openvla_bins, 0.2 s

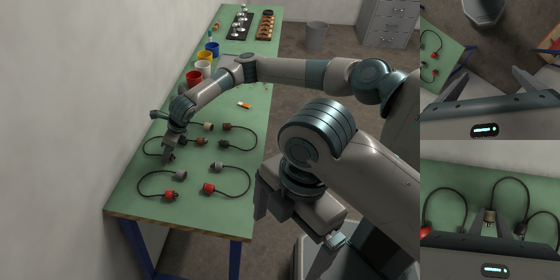R -167 62 1125, -30 63 71, 25 -67 70, 31. L 133 183 524, 3 73 68, 53 57 -63, 128. Camera 829, -3 -73 -69

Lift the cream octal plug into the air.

128 112 112 128 128 128 42 126 126 133 143 127 123 247
